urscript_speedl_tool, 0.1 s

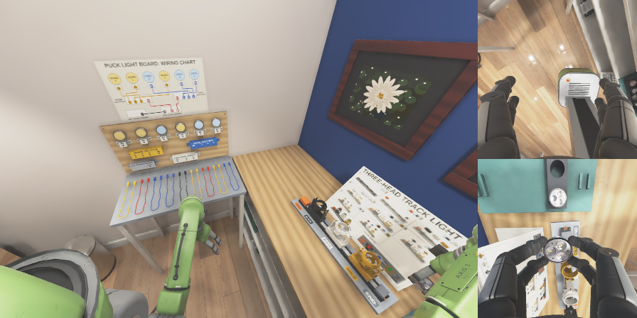R 565 591 148, 1 100 -1, -95 0 -31, 31, tips 19 -23 146, 18 24 146, -18 24 146, -18 -23 146. L -161 716 316, 0 100 0, 98 0 -22, 126, tips 18 74 147, 18 -74 147, -18 -74 147, -18 74 147. Base. Camera 794, 0 62 79, 100 0 0

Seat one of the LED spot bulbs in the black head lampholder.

speedl(in_tool([-0.236, 0.016, -0.019, 0.00, 0.00, 0.00]), a=5) # right
rq_move(223) # right
set_thumb([-0.007, 0.021, -0.019]) # right
set_index([0.000, -0.021, -0.018]) # right
set_middle([0.000, -0.022, -0.010]) # right
set_ring([0.000, 0.029, -0.009]) # right
speedl(in_tool([0.000, 0.000, 0.000, 0.00, 0.00, 0.00]), a=5) # left
rq_move(0) # left
set_thumb([0.000, 0.000, 0.000]) # left
set_index([0.000, 0.000, 0.000]) # left
set_middle([0.000, 0.000, 0.000]) # left
set_ring([0.000, 0.000, 0.000]) # left
set_base([0.000, 0.000, 0.00])
